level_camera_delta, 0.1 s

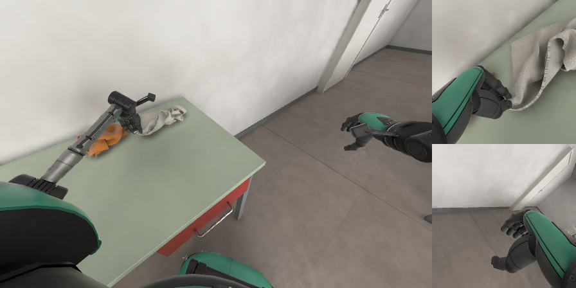R 406 335 328, 9 94 33, 27 -34 90, 54, tips 15 13 124, 21 81 126, 4 81 125, -12 82 121, -28 83 109. L -382 440 521, -1 100 0, 65 0 -76, 0, tips 15 -37 124, 21 -51 126, 3 -50 127, -13 -47 122, -28 -49 109. Base. Head 17 40. Camera 1297, -3 73 68, 100 4 0

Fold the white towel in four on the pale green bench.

R500500500500500500500t500500500i500500500m500500500l500500500 L504499470499506499500t507457475i498525487m503515491r500500500l500501500 B500500500
